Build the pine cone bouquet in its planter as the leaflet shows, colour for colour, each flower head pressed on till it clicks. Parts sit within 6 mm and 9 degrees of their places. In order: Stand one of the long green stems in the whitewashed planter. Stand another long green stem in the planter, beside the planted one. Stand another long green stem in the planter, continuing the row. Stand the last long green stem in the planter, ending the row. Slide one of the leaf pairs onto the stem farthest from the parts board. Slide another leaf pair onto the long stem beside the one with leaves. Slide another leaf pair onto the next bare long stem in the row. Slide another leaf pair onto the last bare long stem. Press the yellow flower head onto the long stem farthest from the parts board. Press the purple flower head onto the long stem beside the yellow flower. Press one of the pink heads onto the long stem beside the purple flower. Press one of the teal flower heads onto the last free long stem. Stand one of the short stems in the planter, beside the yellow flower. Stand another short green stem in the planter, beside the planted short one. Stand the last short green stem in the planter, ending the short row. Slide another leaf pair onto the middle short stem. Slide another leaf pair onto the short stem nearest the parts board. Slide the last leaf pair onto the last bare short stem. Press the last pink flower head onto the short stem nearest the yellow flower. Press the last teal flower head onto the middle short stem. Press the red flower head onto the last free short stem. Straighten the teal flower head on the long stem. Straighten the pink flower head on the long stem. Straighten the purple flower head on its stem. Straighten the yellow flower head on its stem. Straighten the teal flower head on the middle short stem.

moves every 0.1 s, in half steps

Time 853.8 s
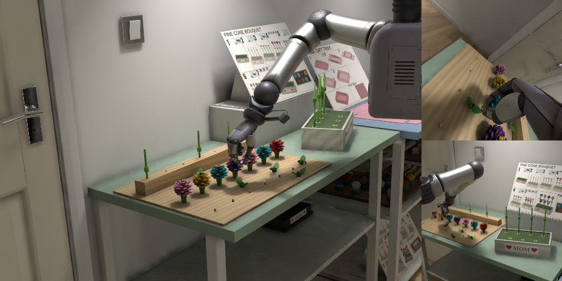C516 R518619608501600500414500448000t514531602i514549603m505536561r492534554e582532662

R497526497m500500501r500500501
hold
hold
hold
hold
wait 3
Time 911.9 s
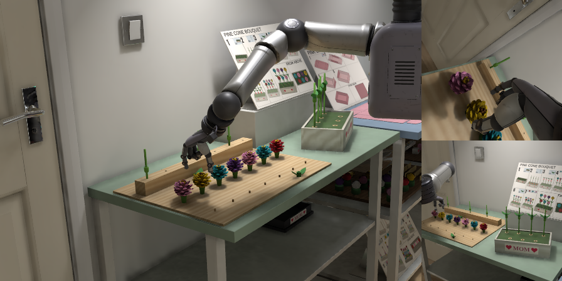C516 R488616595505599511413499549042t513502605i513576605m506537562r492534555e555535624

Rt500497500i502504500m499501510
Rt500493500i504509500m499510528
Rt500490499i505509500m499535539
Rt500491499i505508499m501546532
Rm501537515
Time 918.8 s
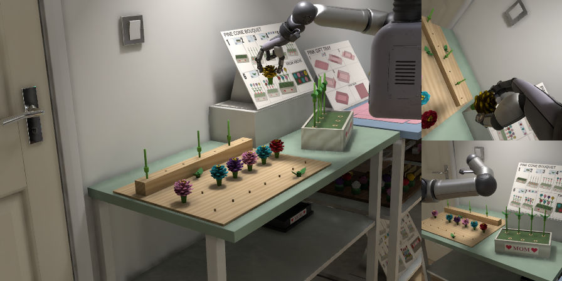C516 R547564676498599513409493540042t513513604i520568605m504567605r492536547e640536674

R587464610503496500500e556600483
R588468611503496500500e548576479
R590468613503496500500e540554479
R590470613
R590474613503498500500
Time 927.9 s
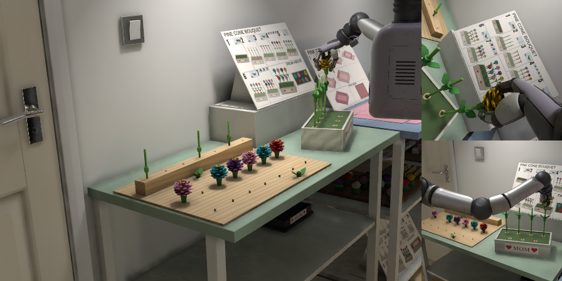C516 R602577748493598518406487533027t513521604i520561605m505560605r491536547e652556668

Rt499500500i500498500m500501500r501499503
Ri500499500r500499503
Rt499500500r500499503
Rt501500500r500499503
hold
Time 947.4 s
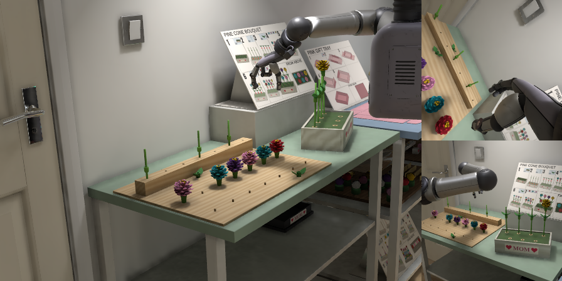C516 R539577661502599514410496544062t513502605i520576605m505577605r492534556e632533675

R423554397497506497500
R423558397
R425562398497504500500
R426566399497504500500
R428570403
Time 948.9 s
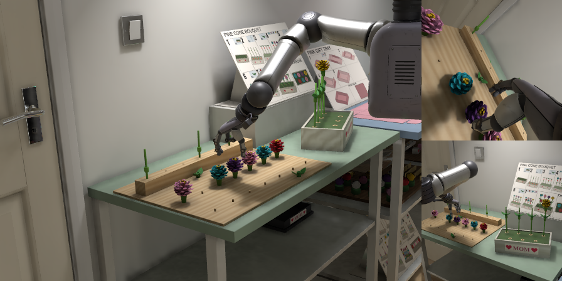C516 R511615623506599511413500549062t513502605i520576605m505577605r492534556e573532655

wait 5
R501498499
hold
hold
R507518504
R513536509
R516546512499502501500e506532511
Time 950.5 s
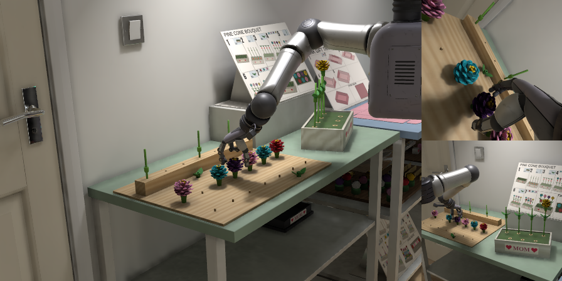C516 R514623626505599511413499549062t513502605i520576605m505577605r492534556e574537656

hold
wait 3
Rt500508500i500491500m500491500
R500498497t500512500i500488500m500488500
Rt500511500i500488500m500488500
Rt500500499i500499500m501500500r500500499
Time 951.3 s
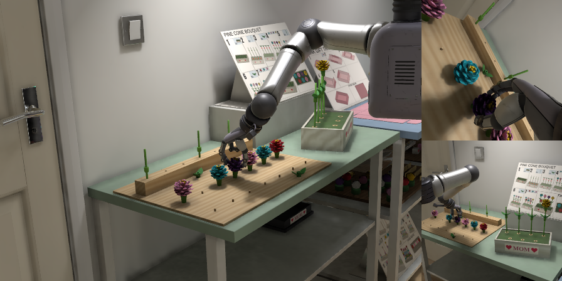C516 R513623626505599511413499549045t513509605i520567605m505567605r492534556e574537656

Rt500504500i499500500m500501500
R500500497t501510499i499498499m500499499r500500497
Rt501511499i500496499m500496499
Rt501512499i500493500m500493499r500500498
Rr500500498
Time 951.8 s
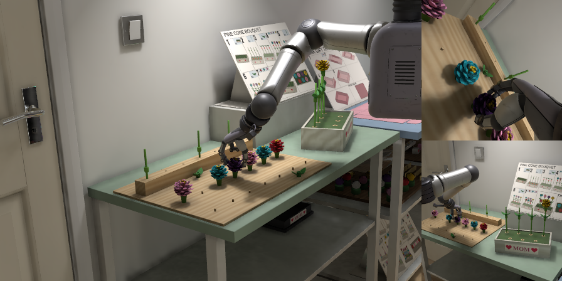C516 R513623626505599511413499549044t513511604i520567606m505567605r492534553e574537656

Ri499493500r500500498
Rt500512499r500500498
Rr500500498
hold
Rr500500498
Rt502522496i499489498m500490498r500501498
Rt503533491i499483497m500484496
Rt503537489i498481496m500482495
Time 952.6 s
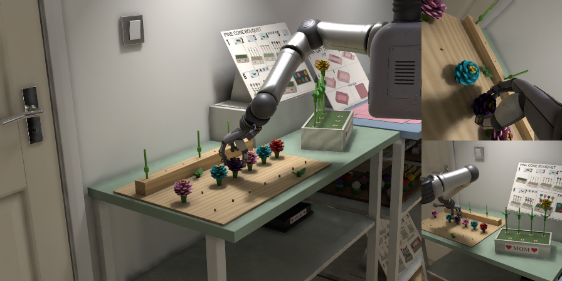C516 R513623626505599511413499549042t513511604i521566605m505566605r492535548e574537656

Rt504538487i498480495m499481494r500501499
hold
hold
hold
hold
R499486499t503535489i498482496m501483495
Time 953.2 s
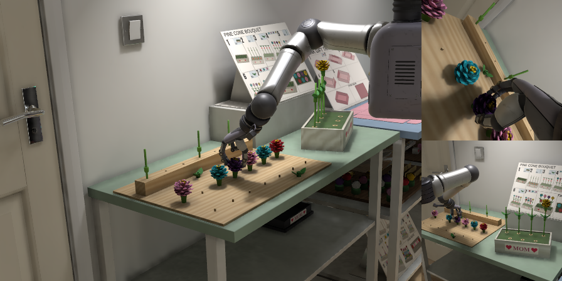C516 R514623626505599511413499549042t513512604i521565605m504566605r492536547e574537656

R501472501t503533490i498483496m501484495
R511444515t503532491i498484497m500484496
R524422530500498500500t503531492i498485497m500485496
R541406550t503530492m500486496
R553402564t503529493
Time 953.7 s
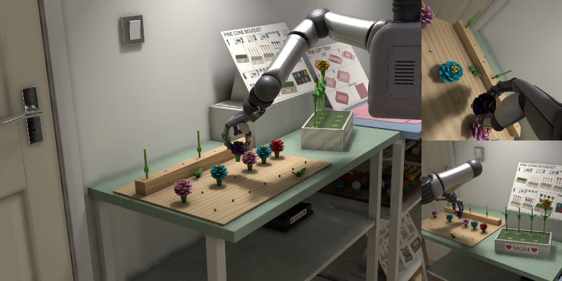C516 R517610631505599511413499548042t513511604i521565605m506566605r492536547e581530661

R561402573501498499500e616456556
R564406579501496499500
R568410583t502531492
R568414585500496497500t503533491i497483497m499484496
R570418587501494496500t503535489i497482496m499483495
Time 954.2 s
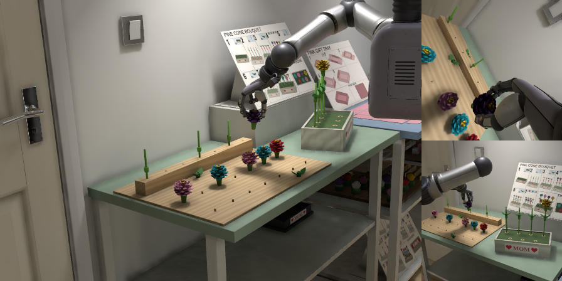C516 R531591649505599511411499546042t513511604i520565605m505566605r492536547e607523672

R571422588501494496500t503536489
R572424591503494497500
R573428592503494497500
R575432594501492496500
R576436595501492496500
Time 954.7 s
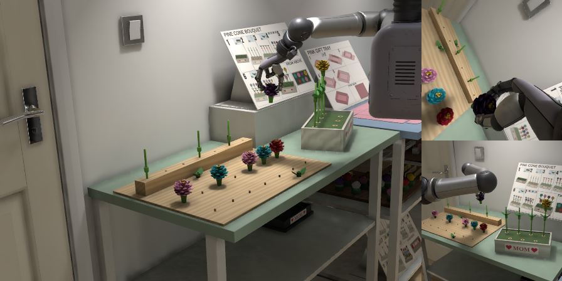C516 R546576669506599512409500542042t513511604i520565605m504566605r492536547e635534674

R576438598501492496500
R578442599501492496500
R579446600501492496500
R581450602503494497500
R581454605503494497500
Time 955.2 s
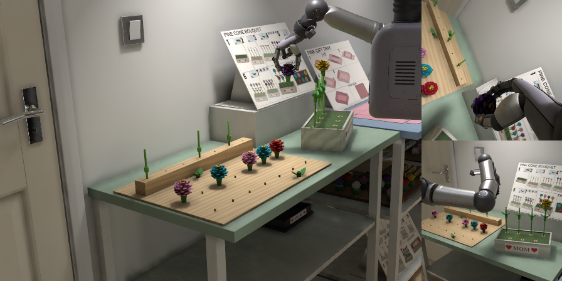C516 R562565690507599513407502537042t513511604i520565605m504566605r492536547e648550671

R582458606503494497500
R582462606501494496500
R584468607
R584474607503496497500
R584482607
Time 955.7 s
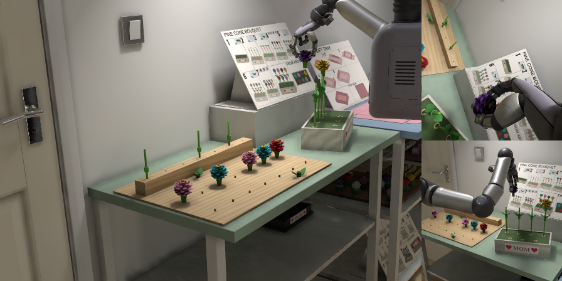C516 R579558713508599514406503533042t513511604i520565605m504566605r492536547e650555669

R582494606501496499500e506486500
R579506600t502535489e504482501
R566522586501498499500e506486500
R552534565
R530542538
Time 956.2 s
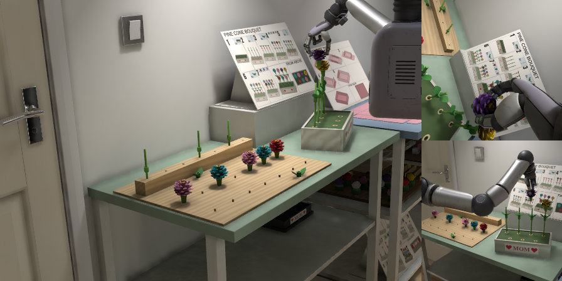C516 R593561732508599514405503531042t512511604i520565605m504566605r492536547e651553669

R514540518
R502526504
R499512499501500499500
Rt502534490m501484495
hold
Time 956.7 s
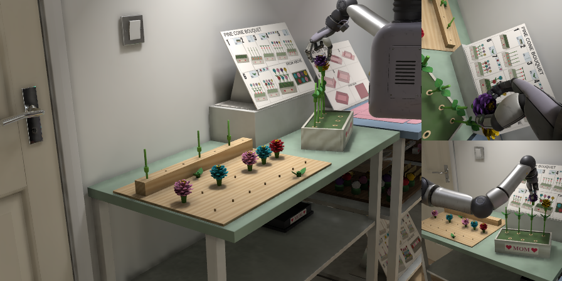C516 R594566733509598515405504531042t512511604i520565605m505566605r492536547e652554668

hold
hold
Rt502533491i498483496m500484496
hold
R497498497
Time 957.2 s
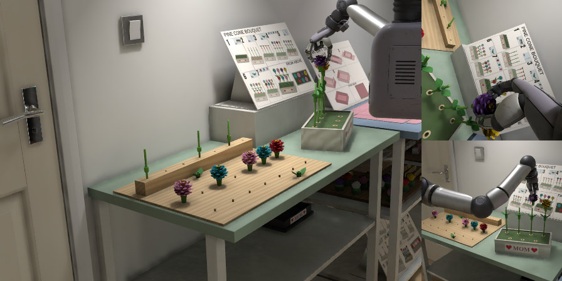C516 R594566733509598515405504531042t512511604i520565605m505566605r492536547e652554668

hold
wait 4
Rt504532491i498484496
hold
hold
R507506493504500501500t503534490
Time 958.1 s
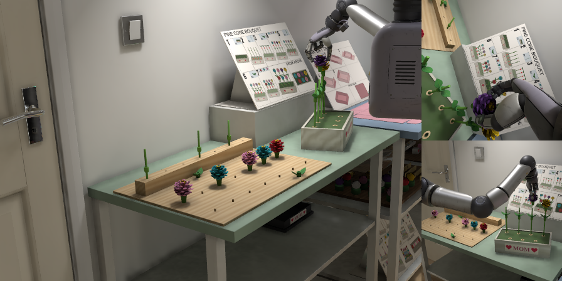C516 R594566733509598515405504531042t512511604i520565605m505566605r492536547e652554668

R512512487509500502500
R512516487
R507514490
R501512496
R499510499
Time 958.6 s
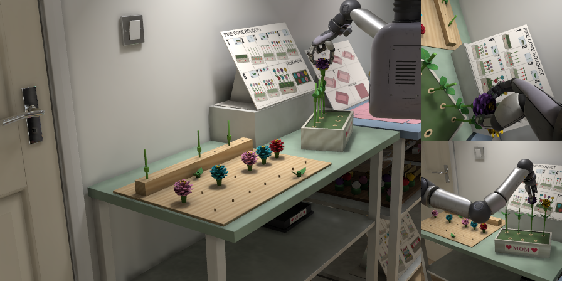C516 R596568731507598519405501532042t512511604i520565605m505566605r492536547e655559666

R497508500
R497506500
R497506500
R499506499
R500508497
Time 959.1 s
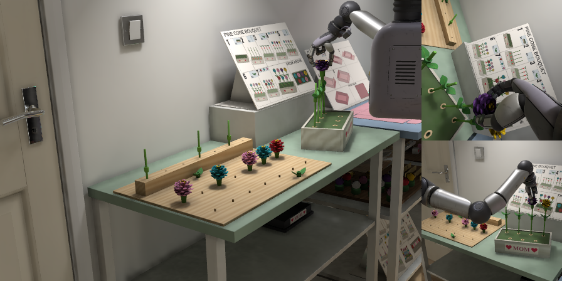C516 R596570732508598519405501532042t512511604i520565605m505566605r492536547e655559666

R500508497
hold
hold
hold
R496506502
R493506505
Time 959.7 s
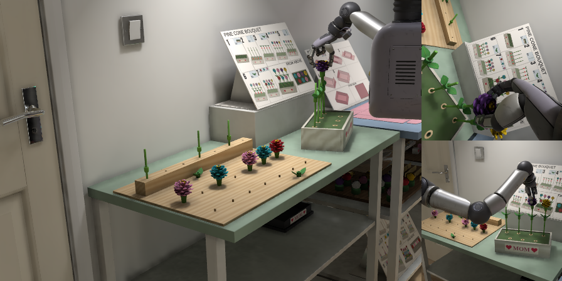C516 R596571732507598519405501531042t512511604i520565605m505566605r492536547e655559666

R493510505t504533491i498483497
R495512503
R497518500
R499520499
R500520500
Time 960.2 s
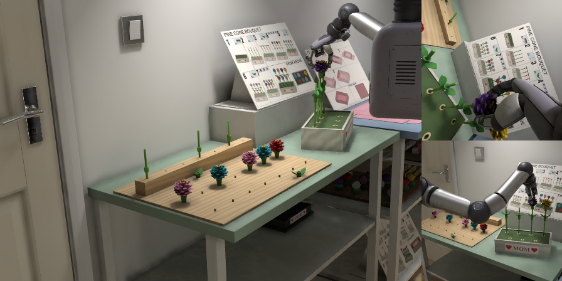C516 R595572732507598519405501531042t512511604i520565605m505566605r492536547e655559666

hold
R499518501
hold
R499512501
hold
hold
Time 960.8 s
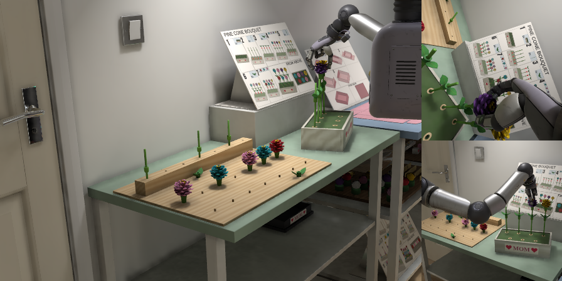C516 R595573732507598519405501531042t512511604i520565605m505566605r492536547e655559666

R500504500t505533491i498484496
R499500501
hold
hold
R499500499t504534490i498483496m500484495
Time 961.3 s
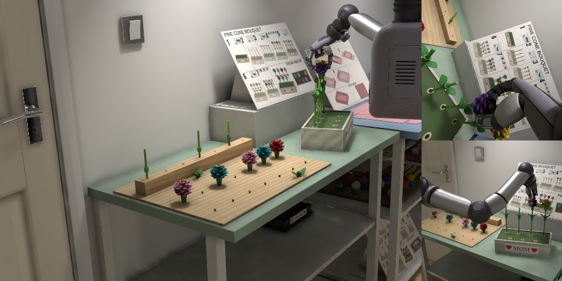C516 R595573732508598519405501531042t513511605i520565605m505566605r492536547e655559666

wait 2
Rt503527494i499487498m500488497r500501499
R497500497t502521497i499490499m500491498
Rt501516498i499492499m500493499
Rt501513498i499494499m500495499
Rt501511499i499495499m500496499
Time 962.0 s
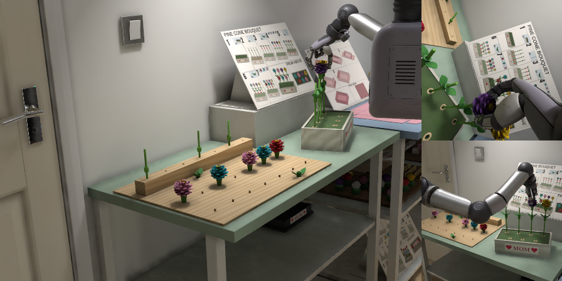C516 R594573732508598519405501531043t514510605i520566605m505566605r492537546e655559666

Rt500509499i499496499m500497499r500499501
Rt500508500i499496500
Rt500508500m501497500r500499502
Rt500507500i500497500r500499502
Rr500499502
Rt500503500i500498500m500499500r500500501
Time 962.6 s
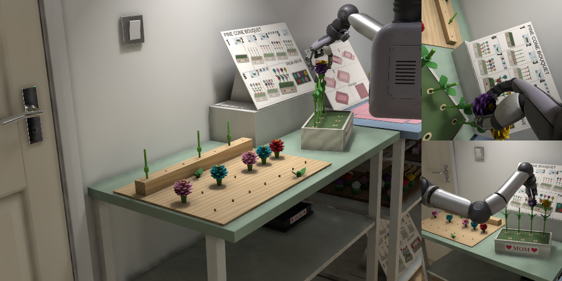C516 R594572732508598519405501532045t513509605i520566605m506567605r492535549e655559666

Rt501500500i499500500m499500500r500501499
Rt500499500i499502500m499501500
Rt500497500i500503500m500503500
Rt500496500i500504500m500504500
Rt500495500i500506500m500506500r500499501
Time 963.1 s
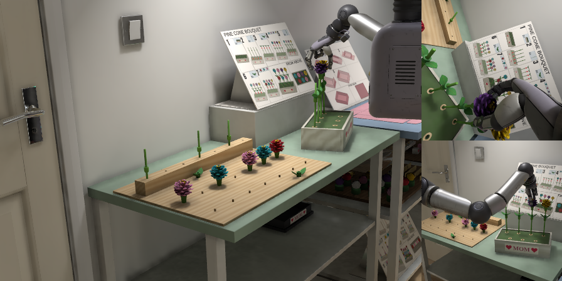C516 R594573732508598519405501532051t513506605i520569605m505570606r492536548e655559666

Rt500498500i500505500r500499504
Rr500498505
Rr500499505
hold
Rr500500502
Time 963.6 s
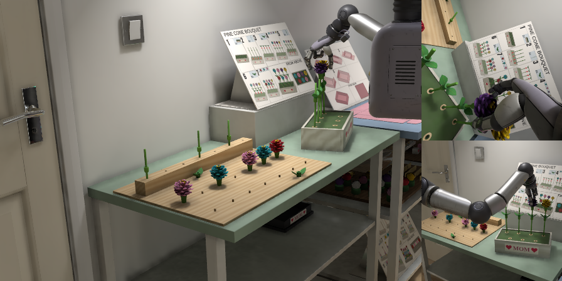C516 R594573732508598519405501532058t513504605i520574605m505574606r492534554e655559666

hold
Rr500500501
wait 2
R500476497t500498500i500503500m500503500
R495454493
R480432474
R460424448500502500500
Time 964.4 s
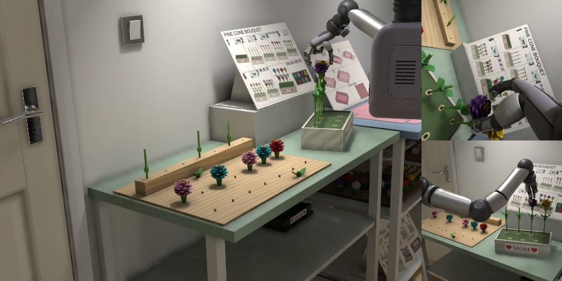C516 R594569732508598519405501532061t513503605i520577605m505576606r492534555e654557667

R439438418
R422460398499504501500
R413488387499504501500
R411506383499504501500
R411518383499504501500
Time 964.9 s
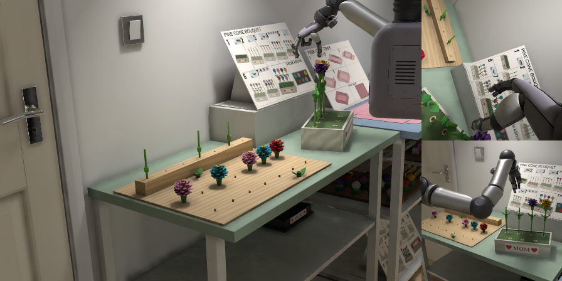C516 R579560712508598518406501534062t513502605i520577605m505577606r492534555e653555668

R413526384496506502500
R413532384496506502500
R414538386495508503500
R414544386496508504500
R416548390496508504500
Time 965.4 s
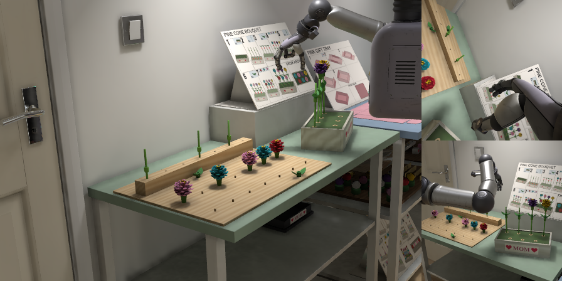C516 R563565690508598516408501538062t513502605i520577605m505577606r492534555e650549670

R416552390497508503500
R418556391497508503500
R419562393497508503500
R421566394496508504500
R422570395496506504500
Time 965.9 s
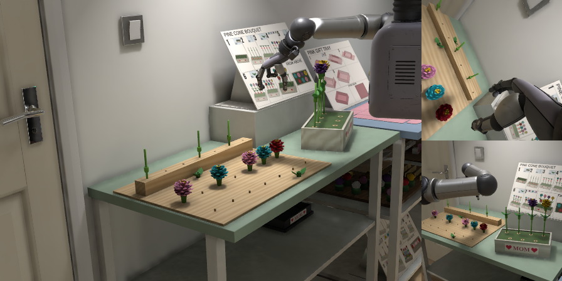C516 R545579666507599514410500544062t513502605i520577605m505577606r492534555e634535675

R422572398497506503500
R425576401497506503500
R427582405
R430590408497504503500
R437594414
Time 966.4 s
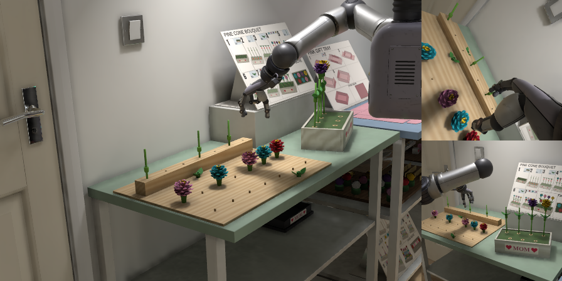C516 R529595646506599512412499548062t513502605i520577605m505577606r492534555e605525671

R451594432497502503500
R468590455499502501500
R485576481
R499558499
R504534504
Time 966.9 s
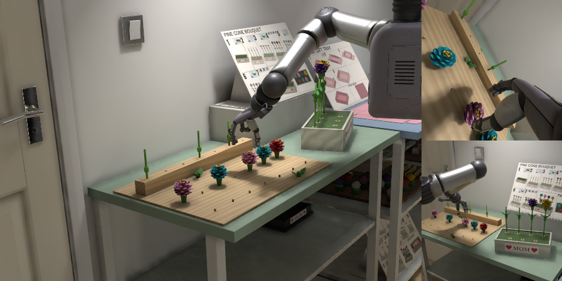C516 R522613637506599511413500549062t513502605i520577605m505577606r492534555e588531666

hold
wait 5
R501498499
hold
hold
R506518503
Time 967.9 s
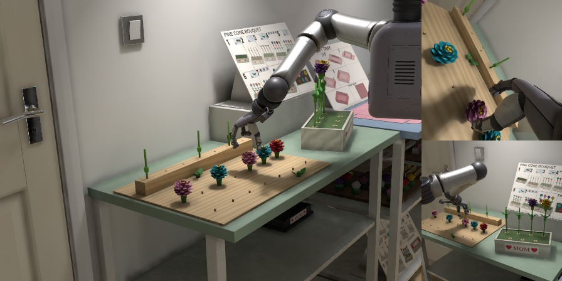C516 R523615638505599511413499549062t513502605i520577605m505577606r492534555e588532666

R512536508499500501500
R513546512
R511542512
R507526507
hold
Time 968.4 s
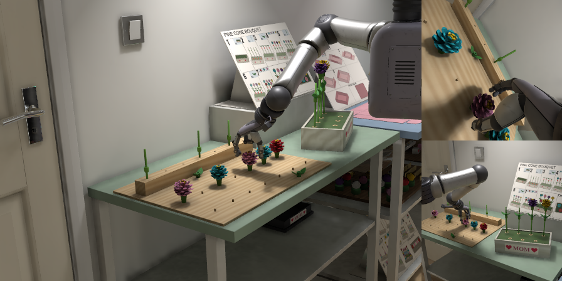C516 R525623640505599511413499549062t513502605i520577605m505577606r492534555e589536667

hold
hold
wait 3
Rt500507500i500492500m500492500
Rt500510500i500489500m500488500
Rt500510500i500489500m500488500
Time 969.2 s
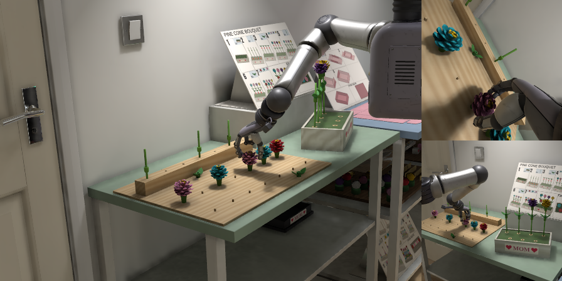C516 R525623640505599511413499549047t513509605i520569606m505568606r492534555e589536667

Rt500510500i500495500m500495500
Rt500500499i500500499m500499500
R500500497t500505500i500498500m500498499r500500499
Rt500509499i500495499m500495498r500500497
Rt500511499
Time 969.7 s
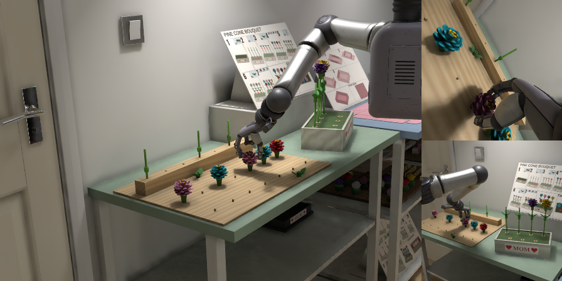C516 R525623640505599511413499549045t513509605i520567605m505566605r492534553e589536667

Rt501512499i499493500m500493499
Rr500500498
Rr500500498
Rr500500498
hold
Rr500500498
Rt501516498i499492499m500492498
Rt502528494i499486497m500487496r500501498
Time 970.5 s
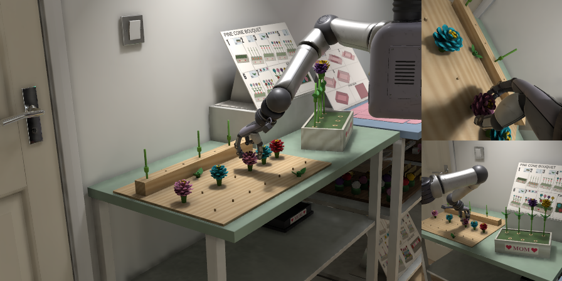C516 R525623640505599511413499549043t513510605i520566606m505566605r492534549e589536667

Rt503537489i498481496m500482494
hold
Rt503538488i498480495m500481494r500501499
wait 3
Rt503536488
R500494500t503535490i498482496m500483495
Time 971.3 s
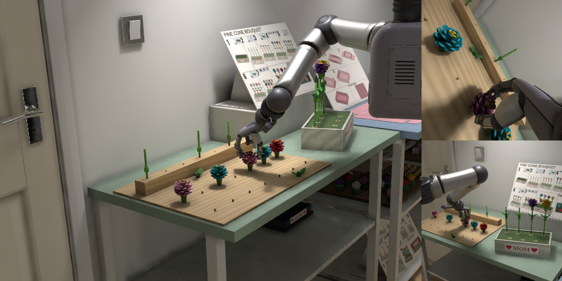C516 R525623640505599511413499549042t513511605i520566605m505565605r492536547e589536667

R499482499
R504458504t503533490m500484495
R515428513t503532491i498483496e546468517
R530402532501498499500t503531492i498484497m500485496e578460527
R545388549
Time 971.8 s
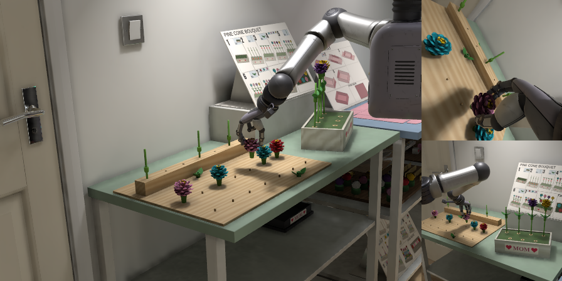C516 R528611643505599511413499548042t513510605i521566605m505565605r492536547e595531669

R556386561501496499500
R562390569500496500500
R566394573501494499500
R568398577500494497500
R572404581500492497500
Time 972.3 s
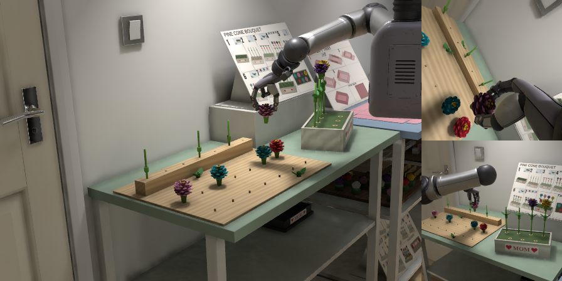C516 R541589659505599511411499545042t513511605i521566605m505565605r492536547e624529675

R574410582500492497500
R578416586500490497500
R580420588500490497500
R583424593500490497500
R583428596500490497500
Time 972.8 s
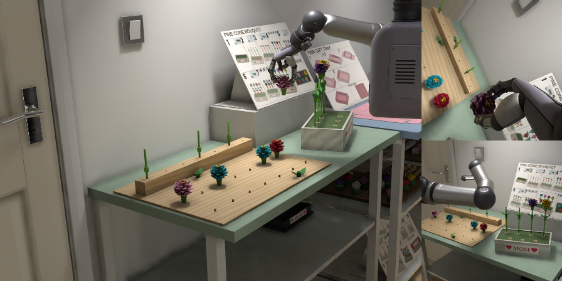C516 R555573675505599511408500539042t513511605i521566605m505565605r492536547e647548671

R586434599501492496500
R586440601501492496500
R591446603
R591454605501494499500
R594464605501496499500
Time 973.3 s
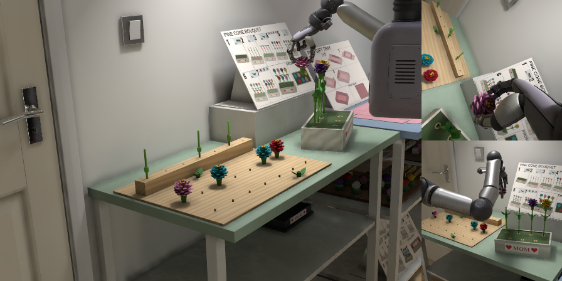C516 R575560699505599512406501533042t513511605i521566605m505565605r492536547e653557667

R592478607501496499500
R585496597
R571516582501498499500
R551532557
R527540530
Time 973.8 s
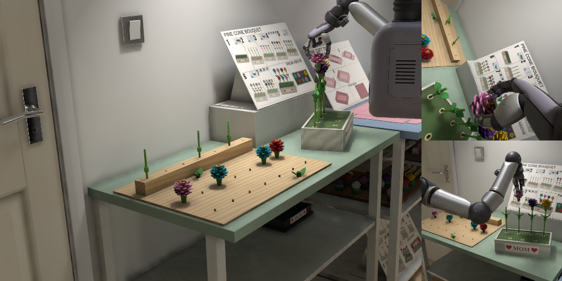C516 R590562717505599512405501532042t513511605i521566605m505565605r492536547e654560666

R509534511
R501520501
hold
hold
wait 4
Ri497483497
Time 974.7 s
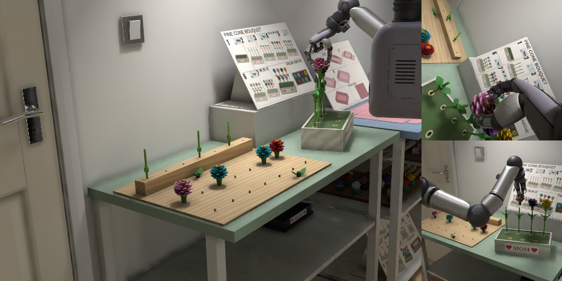C516 R591565718506599512405501532042t513511605i521566605m505565605r492536547e656562664

hold
R497498497
Rt502532491i498482496m501484495
hold
Rt502533491
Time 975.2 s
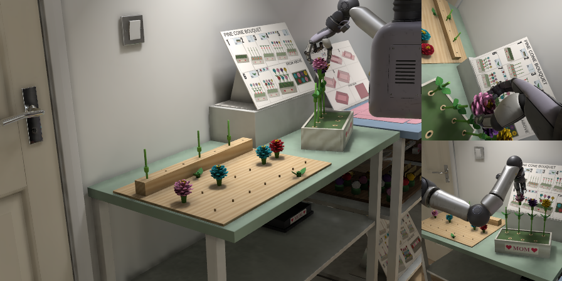C516 R591565718506599512405501532043t513510605i520566605m505565605r492536547e656562665

R499500499t502534490
hold
hold
Rt502533491
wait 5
R500504494504500501500
R499510489506500503500
R501514487506500503500
